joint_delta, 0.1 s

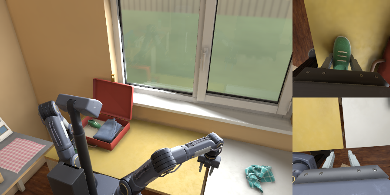R joints -65 -15 -99 84 -26 85 -36, 279 -541 203, 0 10 -100, 1 -100 -10, 44. L joints 8 10 -33 128 -19 32 61, 268 392 13, 0 0 -100, 100 -7 0, 51. Torso joints 419. Base. Camera -674 -630 1245, 78 35 -52, 39 -92 -3

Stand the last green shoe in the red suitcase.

L495491499501494508506490 B500500500
